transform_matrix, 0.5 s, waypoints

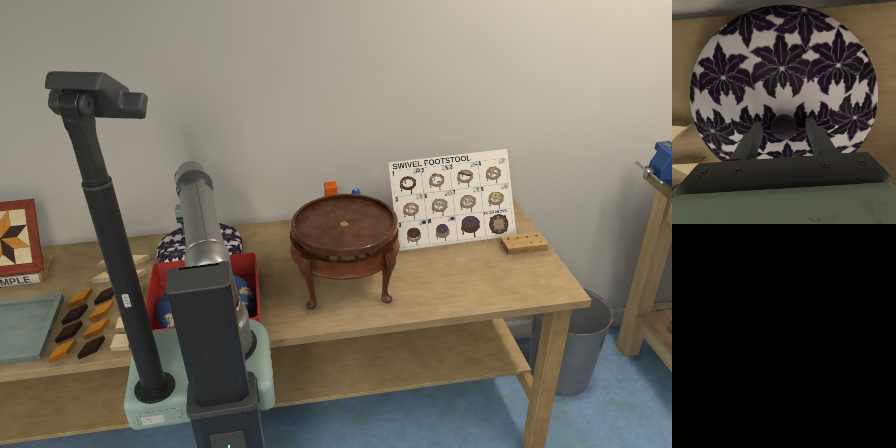R 742 99 66, 0 0 -100, 0 -100 0, 60. Base. Camera -1109 -142 1224, 84 -11 -53, -16 -99 -5
matrix: 1.000 -0.001 -0.003 0.742 -0.001 -1.000 -0.001 0.099 -0.003 0.001 -1.000 0.066; gripper: 0.060
base: 0.000 0.000 0.000

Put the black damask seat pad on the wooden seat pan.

gripper: 0.025
